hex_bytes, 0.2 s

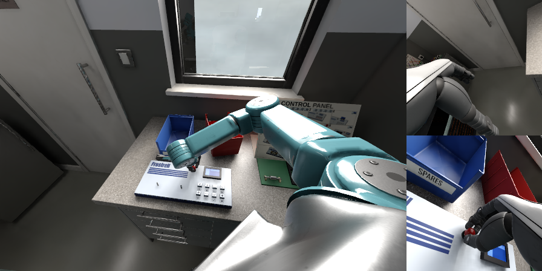R -44 511 367, -1 100 -4, 38 4 92, 9, tips 14 35 124, 24 59 126, 6 60 124. L -485 213 30, 0 100 0, 60 0 -80, 96, tips 15 12 123, 21 -106 124, 4 -106 125. Base. Head -37 41. Camera 565, 0 66 75, 100 0 0

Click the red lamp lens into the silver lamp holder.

803800844800800800FFF81282E7E57F77E87F18017E57ED800800800800800800000800800800800800800800800800800800800800800
